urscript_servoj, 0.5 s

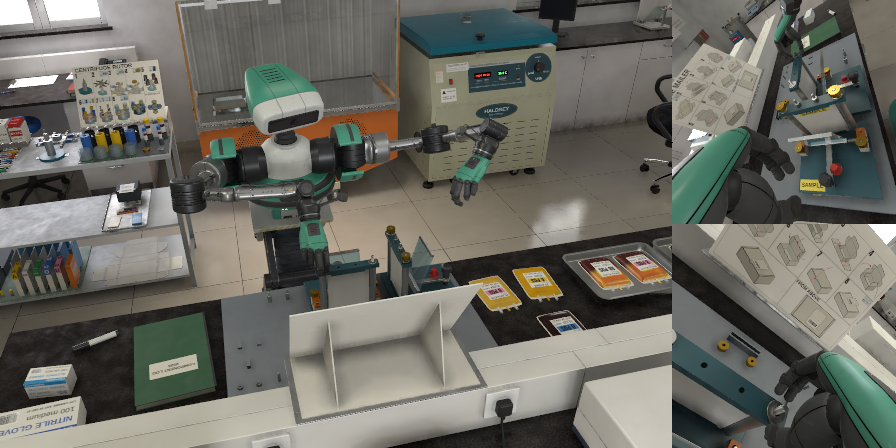R joints 111 24 -94 110 64 -86 88, 482 26 216, 1 -1 -100, 100 0 1, 32, tips 15 23 125, 23 70 125, 7 70 126, -10 40 66, -22 39 59. L joints 106 94 -72 87 122 -98 -57, 386 483 314, 0 0 -100, -50 86 0, 24, tips 15 -27 124, 23 -66 126, 7 -67 125, -10 -40 66, -22 -39 59. Torso joints 238. Base. Camera 1816 -171 1187, -84 15 -52, 21 98 -4
servoj([1.9307, 0.4168, -1.6339, 1.9219, 1.1157, -1.4984, 1.5322]) # right
rq_move(170) # right
set_thumb([0.015, 0.023, 0.125]) # right
set_index([0.023, 0.070, 0.125]) # right
set_middle([0.007, 0.070, 0.126]) # right
set_ring([-0.010, 0.040, 0.066]) # right
set_little([-0.022, 0.039, 0.059]) # right
servoj([1.8525, 1.6329, -1.2638, 1.5184, 2.1256, -1.7088, -0.9872]) # left
rq_move(192) # left
set_thumb([0.015, -0.027, 0.124]) # left
set_index([0.023, -0.066, 0.126]) # left
set_middle([0.007, -0.067, 0.125]) # left
set_ring([-0.010, -0.040, 0.066]) # left
set_little([-0.022, -0.039, 0.059]) # left
set_torso([0.238])
set_base([0.000, 0.000, 0.0000])

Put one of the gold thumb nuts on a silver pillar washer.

servoj([1.9742, 0.4414, -1.5959, 1.8537, 1.1866, -1.4125, 1.2680]) # right
rq_move(146) # right
set_thumb([0.015, 0.019, 0.125]) # right
set_index([0.023, 0.075, 0.125]) # right
set_middle([0.007, 0.075, 0.126]) # right
set_little([-0.022, 0.040, 0.060]) # right
servoj([1.8512, 1.6316, -1.2651, 1.5181, 2.1251, -1.7071, -0.9873]) # left
rq_move(191) # left
set_thumb([0.015, -0.028, 0.124]) # left
set_middle([0.007, -0.066, 0.125]) # left
set_little([-0.021, -0.039, 0.059]) # left
set_base([0.000, 0.000, 0.0001])
